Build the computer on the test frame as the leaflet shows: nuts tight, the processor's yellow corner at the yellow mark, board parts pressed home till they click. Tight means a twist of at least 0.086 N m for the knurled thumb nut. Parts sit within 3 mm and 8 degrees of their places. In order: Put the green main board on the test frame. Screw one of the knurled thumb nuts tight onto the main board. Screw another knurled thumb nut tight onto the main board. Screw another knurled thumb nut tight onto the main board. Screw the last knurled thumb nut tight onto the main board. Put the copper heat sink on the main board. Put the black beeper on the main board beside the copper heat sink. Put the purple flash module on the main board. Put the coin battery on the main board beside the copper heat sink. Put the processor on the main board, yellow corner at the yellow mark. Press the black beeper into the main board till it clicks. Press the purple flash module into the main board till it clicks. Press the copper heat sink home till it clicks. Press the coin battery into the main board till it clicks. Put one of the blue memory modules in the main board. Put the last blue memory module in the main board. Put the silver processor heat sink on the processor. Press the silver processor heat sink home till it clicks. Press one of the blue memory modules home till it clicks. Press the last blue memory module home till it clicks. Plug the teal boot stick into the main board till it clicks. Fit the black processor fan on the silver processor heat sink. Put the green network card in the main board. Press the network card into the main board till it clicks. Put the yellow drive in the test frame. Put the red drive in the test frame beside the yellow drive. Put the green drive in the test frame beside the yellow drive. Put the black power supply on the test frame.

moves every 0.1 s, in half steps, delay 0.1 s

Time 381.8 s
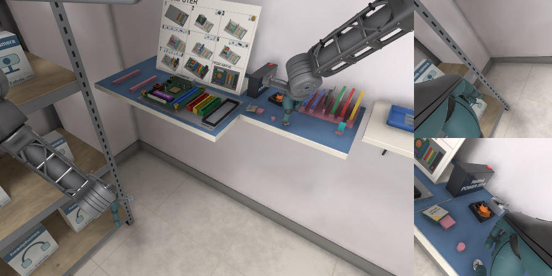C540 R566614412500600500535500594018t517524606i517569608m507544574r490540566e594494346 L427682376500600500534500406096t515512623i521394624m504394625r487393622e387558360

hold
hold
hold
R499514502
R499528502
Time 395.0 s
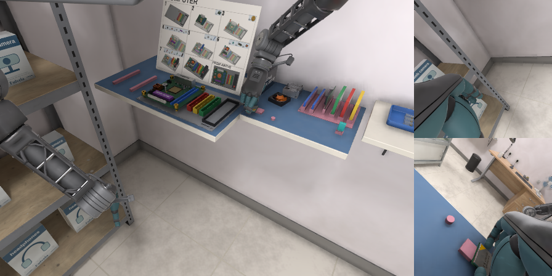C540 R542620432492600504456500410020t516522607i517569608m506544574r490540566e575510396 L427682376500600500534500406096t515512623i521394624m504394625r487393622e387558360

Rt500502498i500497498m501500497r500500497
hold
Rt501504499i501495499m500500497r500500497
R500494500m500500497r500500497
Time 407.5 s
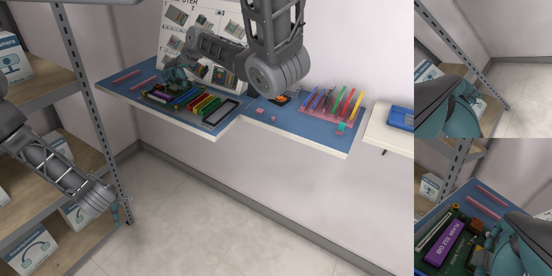C540 R474614460498600499420499560019t517523607i517569608m507545564r490542558e538553371 L427682376500600500534500406096t515512623i521394624m504394625r487393622e387558360

hold
R500504500499498502500
R500508500499498504500t498502499
R500512500
R499512502
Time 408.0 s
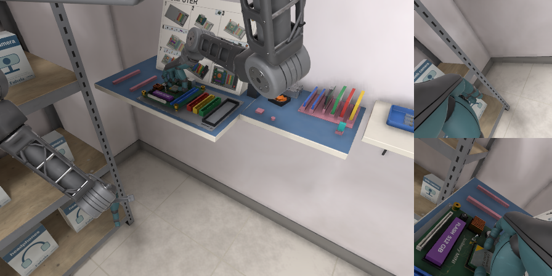C540 R473615460496600498420498559019t516523607i517569608m507545564r490542558e538553371 L427682376500600500534500406096t515512623i521394624m504394625r487393622e387558360

R498508499
hold
R500506500
hold
Ri500496498
R500504500t500501500i500499500
R500500500t500499500i500501500
Rt500496500i500503500
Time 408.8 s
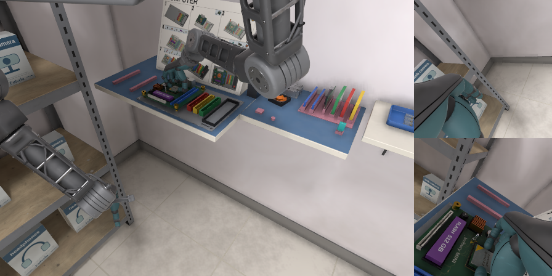C540 R473615460496600498420498559019t516523607i517569608m507545564r490542558e538553371 L427682376500600500534500406096t515512623i521394624m504394625r487393622e387558360

R500498500t498494500i499506500
R500490500i499507500m500499504r500499504
R500480500t500498500m500499507r500499505
R500470500m500499507r500499506
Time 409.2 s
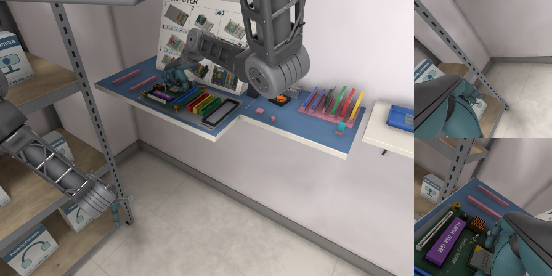C540 R473614460496600498420498559027t515517607i516575608m507544566r490541560e539553371 L427682376500600500534500406096t515512623i521394624m504394625r487393622e387558360

R500468500m500500506r500499505
R500478500
hold
Rm500500501
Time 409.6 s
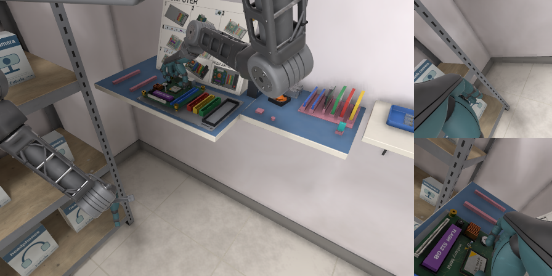C540 R473609460496600498420498559028t516517607i516577608m507544573r490540565e540553371 L427682376500600500534500406096t515512623i521394624m504394625r487393622e387558360

hold
hold
Rt514508503i500506502m499500506r500500502
Rt538526501i501529507m498510532r500499516
Rt550546490i505553499m497553551r497525547
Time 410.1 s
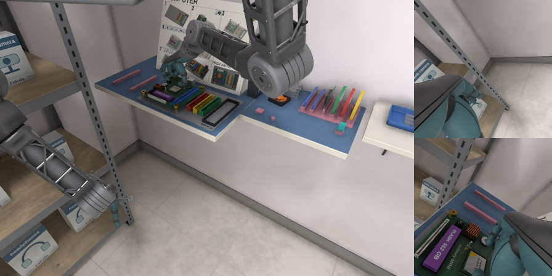C540 R473609460496600498420498559025t531525610i516585612m506543584r490539570e540553371 L427682376500600500534500406096t515512623i521394624m504394625r487393622e387558360

Rt539560475i506555487m498597530r493576547
Rt509561467i508534485m500598495r493598519
Rt489545473i507516488m501561476r495582484
Rt488523485i504504497m501513491r499531485
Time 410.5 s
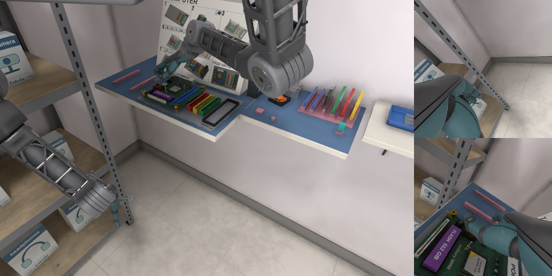C540 R473609460496600498420498559034t567594579i524640600m504647608r483632609e540553371 L427682376500600500534500406096t515512623i521394624m504394625r487393622e387558360

Rt493505499i498490510m500493506r500507494
Rt497486510i491461526m499455521r501480512
Rt488471514i491430527m500413501r504431512
Rt476459508i495424515m502409464r507406479
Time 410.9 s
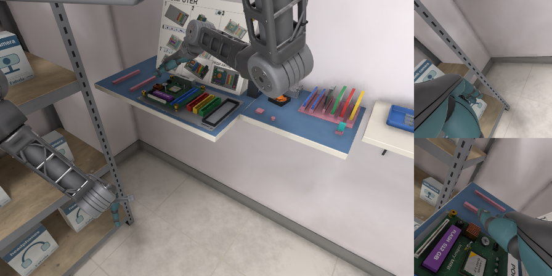C540 R473609460496600498420498559000t555589586i518606624m503602626r484614617e540553371 L427682376500600500534500406096t515512623i521394624m504394625r487393622e387558360

Rt468458496i500442501m503441453r506426454
Rt475469495r504468452
Rt486485494i500491498
Rt494495498i500497499m500499494r500500492
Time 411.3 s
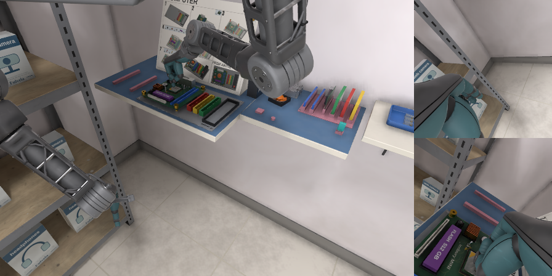C540 R473609460496600498420498559000t525546584i517551626m506543579r490540569e540553371 L427682376500600500534500406096t515512623i521394624m504394625r487393622e387558360

R500498500t499498499i500497499m500500495
R500492500t498498499
R499482502
R494468500501504502500
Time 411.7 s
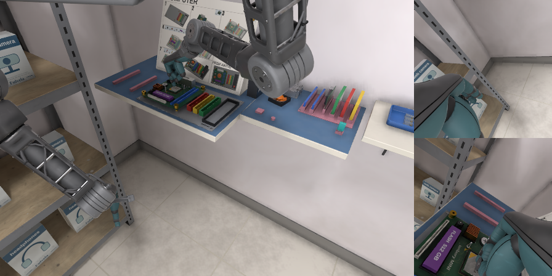C540 R473607460496600498420498559000t522544582i517548624m506543574r490540567e540553371 L427682376500600500534500406096t515512623i521394624m504394625r487393622e387558360

R486458496503508503500t499500498
R472464490507516506500
R457478489510524509500
R444496483513532512500
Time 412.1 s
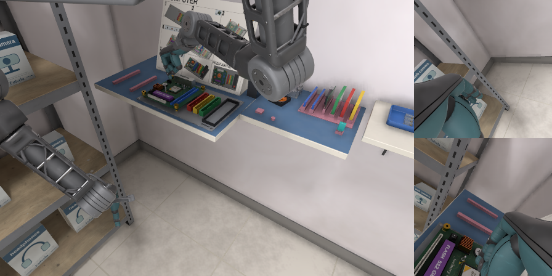C540 R468600459492600503427492568000t521544580i517547624m506543574r490540567e538555366 L427682376500600500534500406096t515512623i521394624m504394625r487393622e387558360

R439510482518534511500
R442526483518532509500
R450534485515528506500e443512448
R463530490511522505500e465506468
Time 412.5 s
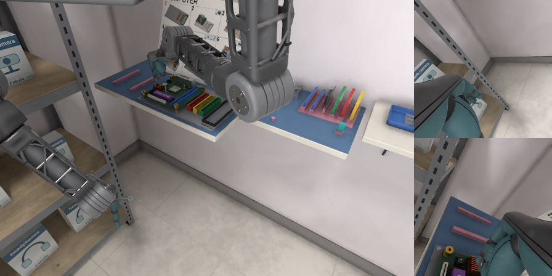C540 R456604456487598517445479581000t521544580i517547624m506543574r490540567e525559353 L427682376500600500534500406096t515512623i521394624m504394625r487393622e387558360

R477520494508514502500e480502482
R490510497504506501500
hold
hold
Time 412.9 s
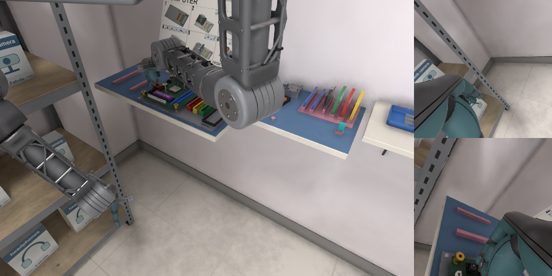C540 R453607456487597521450475583000t521544580i517547624m506543574r490540567e522559351 L427682376500600500534500406096t515512623i521394624m504394625r487393622e387558360

hold
R498510501
R498520501e508500508
R499524498e514498510
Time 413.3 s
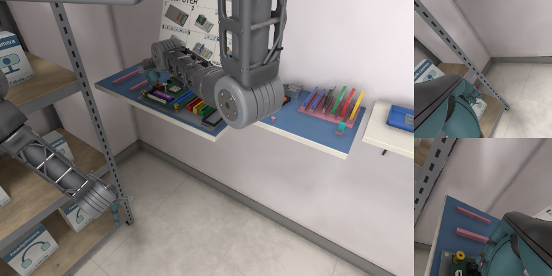C540 R452609456487597521450475583000t521544580i517547624m506543574r490540567e523559352 L427682376500600500534500406096t515512623i521394624m504394625r487393622e387558360

R500522494e513498506
R499522489e504500499
R499528487
R498538483
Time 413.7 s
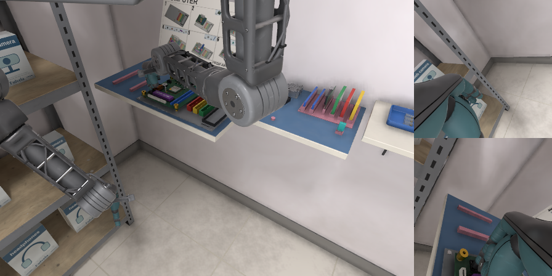C540 R452610456487596523451473583000t521544580i517547624m506543574r490540567e524559352 L427682376500600500534500406096t515512623i521394624m504394625r487393622e387558360

R499544479
R502546476i500502501
R506540477
R508540477
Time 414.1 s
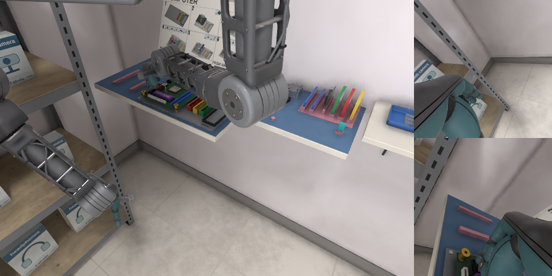C540 R452611455486596524451472583000t521544580i517549625m506543574r490540567e524559351 L427682377500600500534500406096t515512623i521394624m504394625r487393622e387558360

R510540478
hold
hold
hold
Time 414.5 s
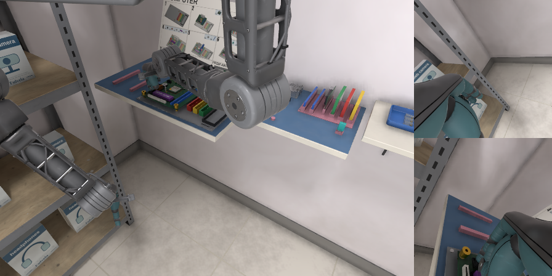C540 R452611455485596524451472582000t521544580i517551625m506543574r490540567e525559351 L427682377500600500534500406096t515512623i521394624m504394625r487393622e387558360

R507544481i500497499
R508546479
Ri500496499
hold
R507546481
Ri501494498
R507544481
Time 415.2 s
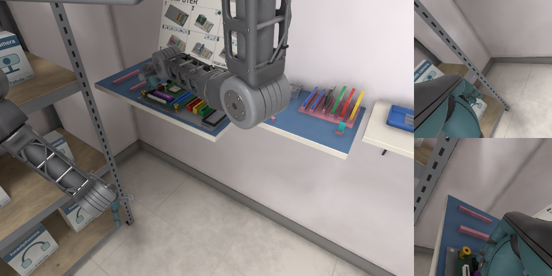C540 R452611455485596524451472582000t521544580i517550625m506543574r490540567e525559351 L427682377500600500534500406096t515512623i521394624m504394625r487393622e387558360

R505528489
R503508497
R501488502
R503472505i501495498
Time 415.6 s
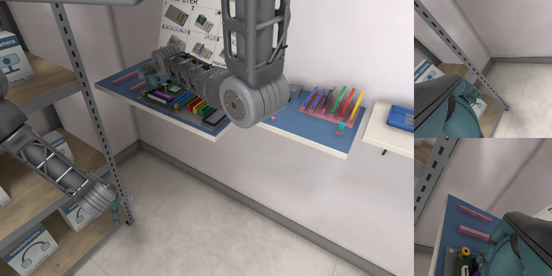C540 R452611455487597522451474583000t521544580i517549625m506543574r490540567e525559352 L427682376500600500534500406096t515512623i521394624m504394625r487393622e386559360

R506466502
R514474495i500501500
R525480482i499505502
R538484475
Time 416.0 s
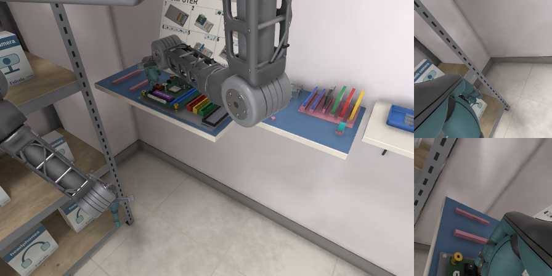C540 R454605455487597521450475583000t521543580i518544623m506543574r490540567e528558351 L427682376500600500534500406096t515512623i521394624m504394625r487393622e386559360

R543498470i500502501
R541512471i500501500
R531520477
R520518487
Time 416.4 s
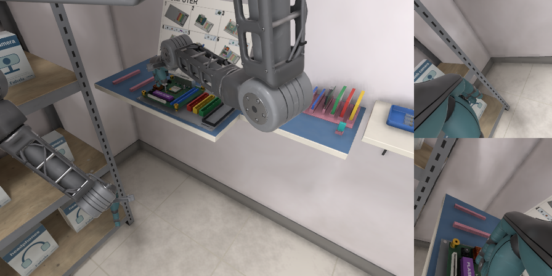C540 R463605449487597521450475583000t521544580i518547624m506543574r490540567e535556345 L427682376500600500534500406096t515512623i521394624m504394625r487393622e386558360

R510512494i500499500
Ri500500501
Ri500499500
Ri500501500
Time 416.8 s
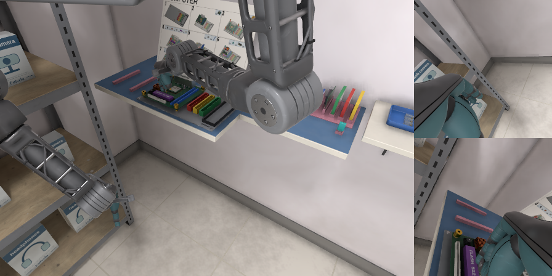C540 R465607447487597521450475583000t521544580i517548624m506543574r490540567e536556345 L427682376500600500534500406096t515512623i521394624m504394625r487393622e387558360

R500502500i500501500
R500512500
R498522499
R497528495i499502501
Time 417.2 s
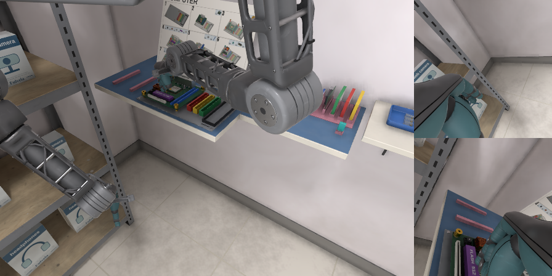C540 R465608447487597521450476583000t521544580i518546624m506543574r490540567e536556345 L427682376500600500534500406096t515512623i521394624m504394625r487393622e387558360

R496528491
R498536485i500502501
R497546481i499503501
R497546479i499505502
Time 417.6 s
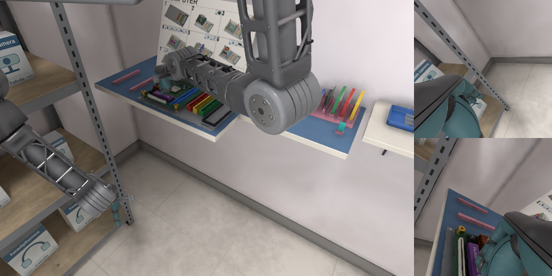C540 R464610448486596523451473583000t521544580i518544623m506543574r490540567e535556343 L427682377500600500534500406096t515512623i521394624m504394625r487393622e387558360

Ri499505502
hold
Ri499505502
R496544482i499506502
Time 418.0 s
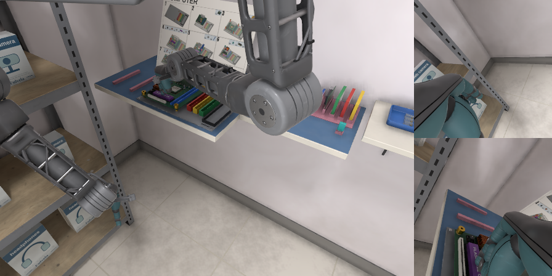C540 R464610448486596524451472583000t521544580i518545624m506543574r490540567e535556343 L428682377500600500534500406096t515512623i521394624m504394625r487393622e387558360

R497530487i499507502
R498512493
R498494499i499506502
R499476504i499507502
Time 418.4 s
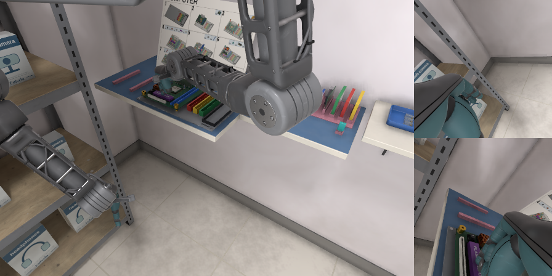C540 R464610447487597521450475583000t521544580i517548625m506543574r490540567e535556344 L427682376500600500534500406096t515512623i521394624m504394625r487393622e386559360

R497466512i499504501
R495470519i500499500
R485476533i500497499
R480480544
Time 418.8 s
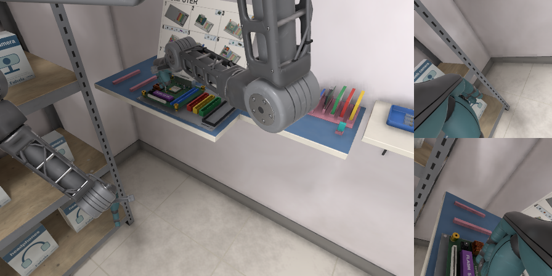C540 R463604451487597521450475583000t521544580i517549625m506543574r490540567e535557348 L427682376500600500534500406096t515512623i521394624m504394625r487393622e386559360

R478492552
R477508550
R482518537
R490518522
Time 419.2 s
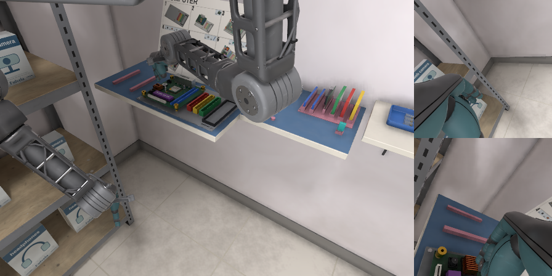C540 R458604461487597521450476583000t521544580i517548624m506543574r490540567e530558357 L427682376500600500534500406096t515512623i521394624m504394625r487393622e387558360

R496512509
R499504504
hold
hold
R501510498
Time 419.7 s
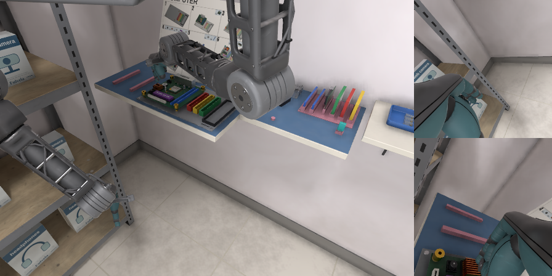C540 R458606462487597521450475583000t521544580i517548624m506543574r490540567e529558358 L427682376500600500534500406096t515512623i521394624m504394625r487393622e387558360

R501520498
R500526494
R498524491
R499526489i500499500
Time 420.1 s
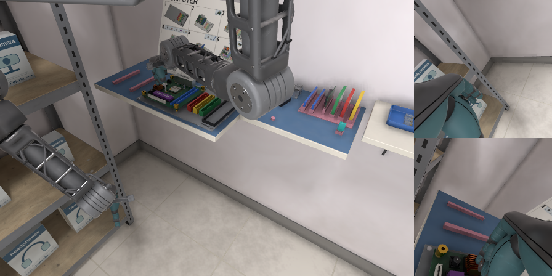C540 R458608462487597522450475583000t521544580i517548624m506543574r490540567e528558357 L427682376500600500534500406096t515512623i521394624m504394625r487393622e387558360

R498534485
R497544481i500501500
R496550476
R496550476i500502501
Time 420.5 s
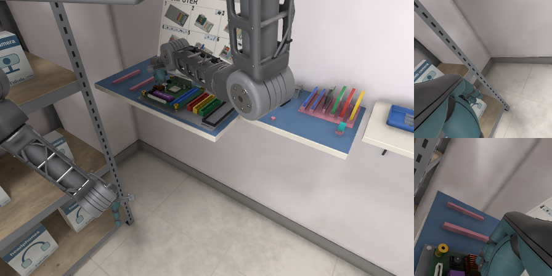C540 R458609462486596524451472583000t521544580i518545624m506543574r490540567e528558356 L428682377500600500534500406096t515512623i521394624m504394625r487393622e387558360

Ri500501500
hold
Ri499503501
R496548476i500501500
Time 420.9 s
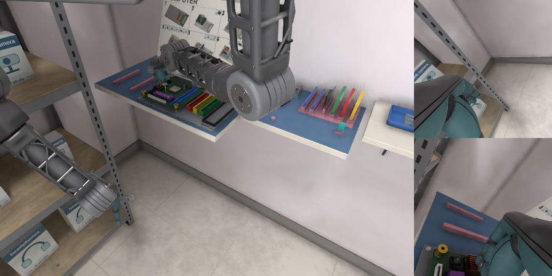C540 R458609462486596525451471582000t521544580i518546624m506543574r490540567e528558356 L428682377500600500534500406096t515512623i521394624m504394625r487393622e387558360

R499534481i500502501
R499514489493500496500
R499496496
R499478502i500501500
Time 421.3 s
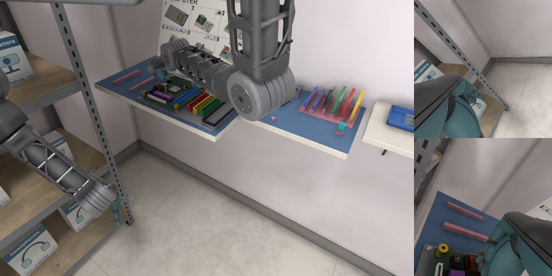C540 R458609461487597522451474583000t521544580i517549625m506543574r490540567e528558357 L427682376500600500534500406096t515512623i521394624m504394625r487393622e386559360

R500470508
R505472512i499500500
R510480511i500498500
R511484513i500498500
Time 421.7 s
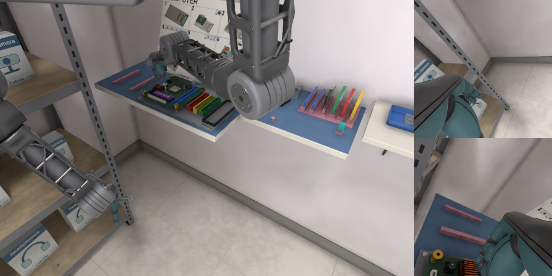C540 R459604463487597521451475583000t521544580i517549625m506543574r490540567e529558359 L427682376500600500534500406096t515512623i521394624m504394625r487393622e386559360

R513496520i500499500
R515508523
R515522523
R514530518
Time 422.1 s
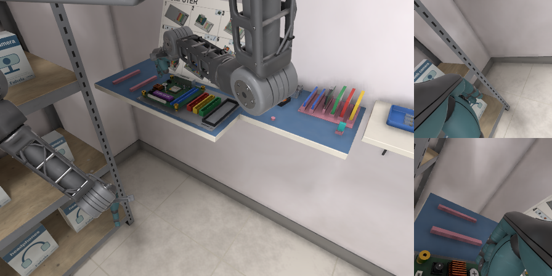C540 R462603467488597521451475583000t521544580i517547624m506543574r490540567e531557362 L427682376500600500534500406096t515512623i521394624m504394625r487393622e386558360

R509526513
R506518508
R501510502
hold
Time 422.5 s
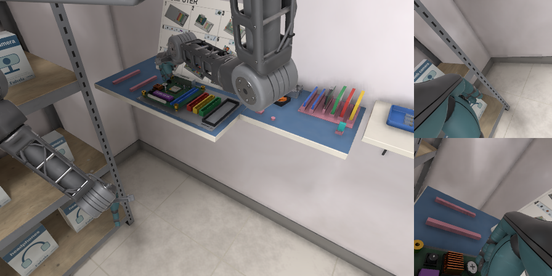C540 R463608469487597521451475583000t521544580i517548624m506543574r490540567e531557364 L427682376500600500534500406096t515512623i521394624m504394625r487393622e387558360

hold
hold
R500510500
R499520498
R497526495
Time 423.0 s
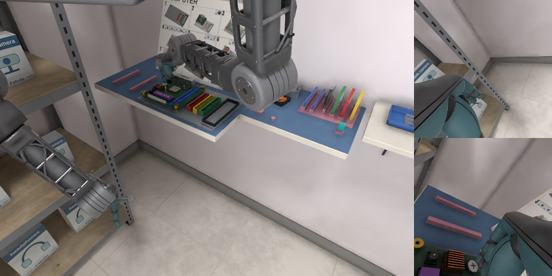C540 R463610469487597521451475583000t521544580i517548624m506543574r490540567e531557364 L427682376500600500534500406096t515512623i521394624m504394625r487393622e387558360

R498526491
R499528487
R498536483
R497544479i500502501
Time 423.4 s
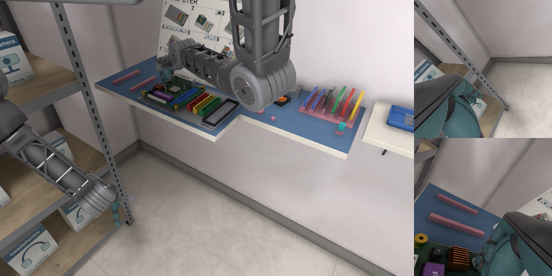C540 R463612469487596523451473583000t521544580i517547624m506543574r490540567e530557363 L427682376500600500534500406096t515512623i521394624m504394625r487393622e387558360

R496552474
R496554474
hold
Ri499503501
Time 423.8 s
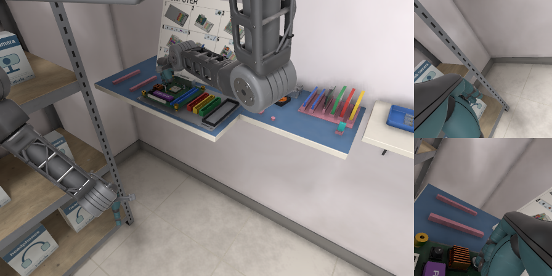C540 R463612469486596525451471583000t521544580i517546624m506543574r490540567e530557362 L428682377500600500534500406096t515512623i521394624m504394625r487393622e387558360

hold
R496550476i499504501
R498534483
R498514491i499505501
R499494498i499505502
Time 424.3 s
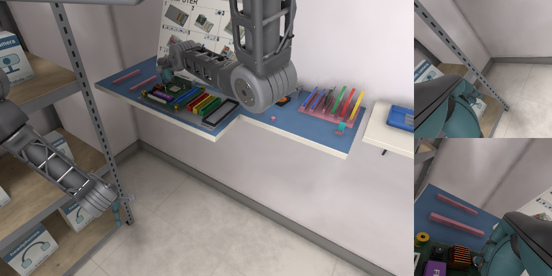C540 R463612469487596523451473583000t521544580i517548624m506543574r490540567e530557362 L427682376500600500534500406096t515512623i521394624m504394625r487393622e387559360

R499474502
R500460506i500503501
R502462507i500498499
R501478502i501496499
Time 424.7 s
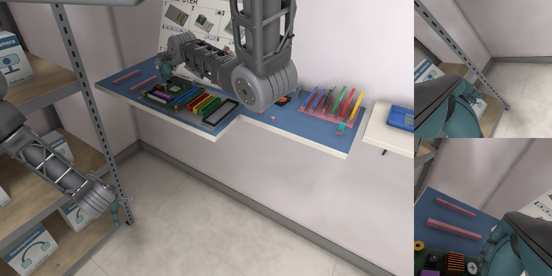C540 R463606469487597522451475583000t521544580i517551626m506543574r490540567e531557364 L427682376500600500534500406096t515512623i521394624m504394625r487393622e386559360

hold
hold
hold
Rt500501502i499503501m500500501
Rt499499517i499517504m499501511
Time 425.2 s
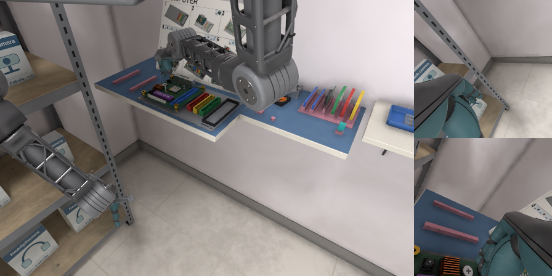C540 R463604469487597521451475583000t521544581i517549625m506543575r490540567e532557364 L427682376500600500534500406096t515512623i521394624m504394625r487393622e386558360

Rt497481538i501533504m498514534
Rt495453540i504546500m499537546
Rt496449526i505538498m501558538
Rt497462507i506529495m502549518
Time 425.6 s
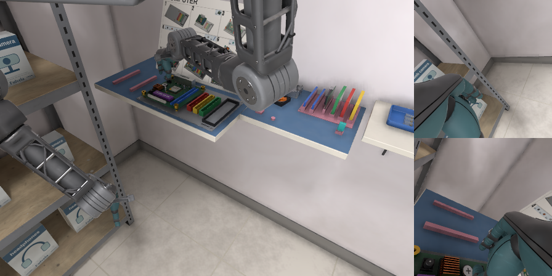C540 R463604469487597521451475583062t516506625i520590628m505576622r490540567e532557364 L427682376500600500534500406096t515512623i521394624m504394625r487393622e387558360

Rt499482498m502530503
Ri502507498
Rm500504499
Rt500498500
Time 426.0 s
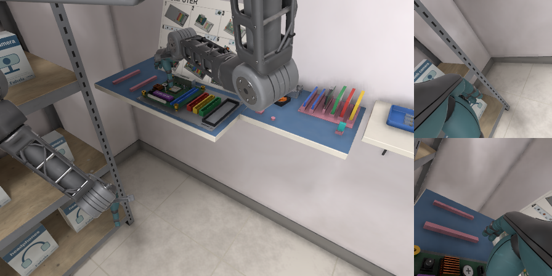C540 R463604469487597521451475583096t515489623i524606624m507606625r490540567e532557364 L427682376500600500534500406096t515512623i521394624m504394625r487393622e387558360

hold
hold
R511492497498498499500t500514501i500492501m500492500
R526480495t500517501i500488501m500488500
R554460491497496497500t500515501i500487501m500488500
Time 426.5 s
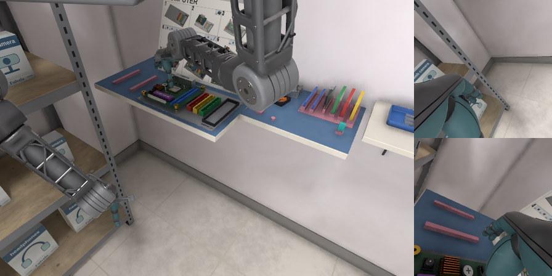C540 R464603469487597521450476583092t515495624i523601625m506602625r490540567e534556364 L427682376500600500534500406096t515512623i521394624m504394625r487393622e387558360

R575444489495494497500t500513500i500489500m500488500
R599426487491490496500t500513500i500489500m500488500
R610418483491490496500t500512500i500489500m500488500
R615414481489490493500t500511500i500489500m500488500
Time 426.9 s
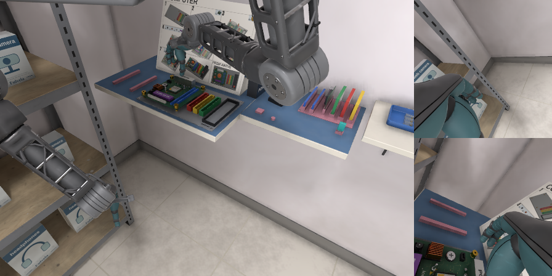C540 R481591466489598516445481581059t515512624i523586626m506586625r490540567e553549363 L427682376500600500534500406096t515512623i521394624m504394625r487393622e387558360

R615416481489488493500t500509500i500489500m500488500
R614422483489488493500t500509500i500488500m500488500
R614432483491490494500t500509500i500487500m500488500
R615452481491490494500t500509500i500487500m500488500
